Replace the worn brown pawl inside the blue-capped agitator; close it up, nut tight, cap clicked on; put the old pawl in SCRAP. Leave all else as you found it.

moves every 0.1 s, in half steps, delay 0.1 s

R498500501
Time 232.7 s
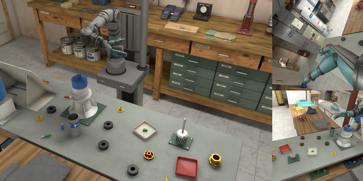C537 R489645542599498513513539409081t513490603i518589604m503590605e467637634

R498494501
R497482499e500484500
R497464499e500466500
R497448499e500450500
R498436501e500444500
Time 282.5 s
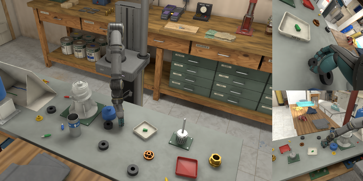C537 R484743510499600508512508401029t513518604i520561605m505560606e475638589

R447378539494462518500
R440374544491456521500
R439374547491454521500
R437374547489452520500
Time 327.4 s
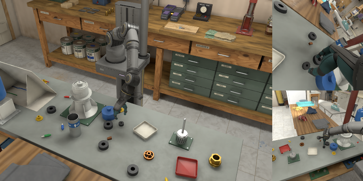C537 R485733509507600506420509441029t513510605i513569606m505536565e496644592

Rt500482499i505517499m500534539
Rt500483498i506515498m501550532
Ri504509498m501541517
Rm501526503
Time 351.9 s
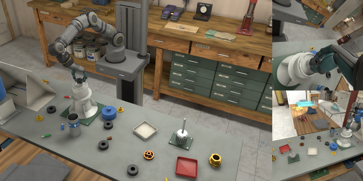C537 R427695540491600502598509484023t513521604i520557605m505556605e437631610

R499500498500652500500
R497500497500652500500
R497500499500652500500t501516496i499495499m500493498
R497500499498650501500
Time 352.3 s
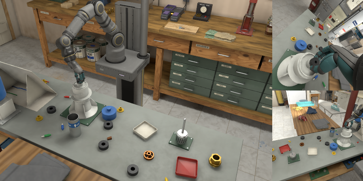C537 R427695540495599509551510414023t513521604i520556605m505555605e448619621

R497500499498644501500
R497500499498634501500
R497500499498622501500e563486511
R499500498498616501500
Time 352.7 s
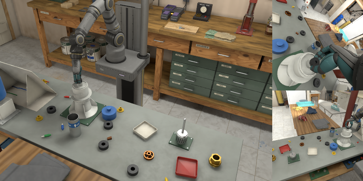C537 R427695540503600510474510404023t512521604i520557605m506556605e461615626

R499500498498614501500e548498485
R499500498498616501500
R499500498501624502500
R497500499502636504500e536520435
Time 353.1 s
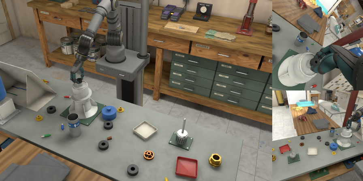C537 R427695540509599505421510440023t511521604i520557605m506557605e467615623

R497500499502646506500
R499498498502650506500t504515496m499491497
R499500498503652503500
R499500498503652501500
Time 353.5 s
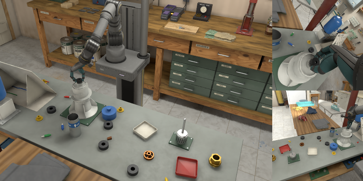C537 R427695540509600497402510519023t512521604i520557605m505556605e472620609

R499500498503652501500
R499500498503652501500
R501500497503652501500
R501500497502648499500
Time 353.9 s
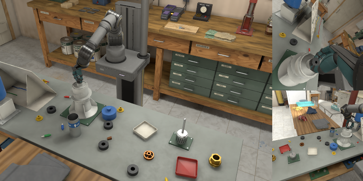C537 R427695540504600491452510587023t512521604i519557605m505556605e470633593

R501500497504612498500
R499500498504564498500
hold
hold
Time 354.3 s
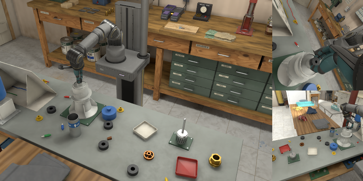C537 R427695540500600491500509600022t512522604i520557605m505557606e464640588

hold
hold
R497500499500496500500t502509498i500496499m500494498
R497500499500494500500t500501500i500499500m500499500
R497500499500488500500t500499500i500501500m500501500
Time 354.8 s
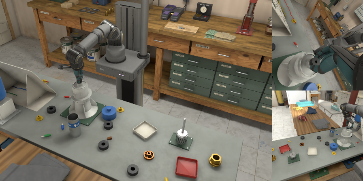C537 R427695540500600491499509600023t512521604i520558605m505557606e464640588

R497500499500476500500t500499500i500502500m500501500
R497500499500438500500t500498500i500502500m500502500
R497498499500398500500t500497500i500503500m500502500
R497498499502370499500t500494500i500505500m500507499
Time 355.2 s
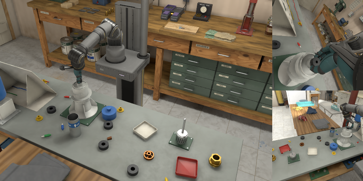C537 R427695540502600491472509595028t512519604i520560605m505560606e468636590

R500498500503358501500i500504500m501507499
R499498498501354502500m501504499
R499498498500352500500
R499500498500352500500m500499500
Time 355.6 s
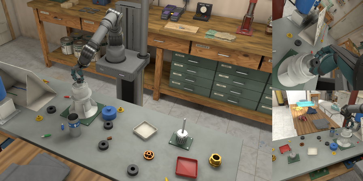C537 R427695540508600496411509544038t512515604i520564605m505566605e473624603

R499500498500354500500
R500500500500354500500
R500500500498356501500
R502500499498364501500
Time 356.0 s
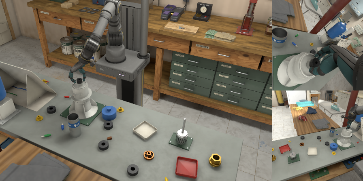C537 R427695540509600504408510463038t512514604i520564605m505565605e470616619

R499498498498372501500
R499498498498380501500e465494532
R497498497498384501500
R496498500498386501500e453504506
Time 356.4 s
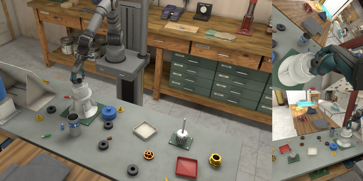C537 R427695540504600509454510412038t512514604i520564605m505565605e465614625

R497496497498378501500
R498498496499366498500
R500496496498358496500e421530466
R501498497498354496500
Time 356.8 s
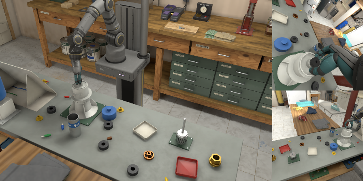C537 R427695540497599510524511404038t512514604i520564605m505565605e455617623

R500498500497352497500
R500498500498352496500
R499500503499352498500
R499500503499354498500
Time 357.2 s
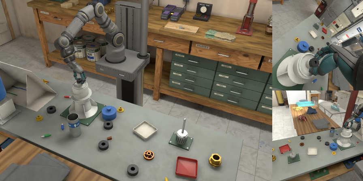C537 R427695539492600504589509455038t512514604i520564605m505565605e442626613

R497500503500354500500
R497500503502360499500
R499500503502398499500
R501500502502442499500
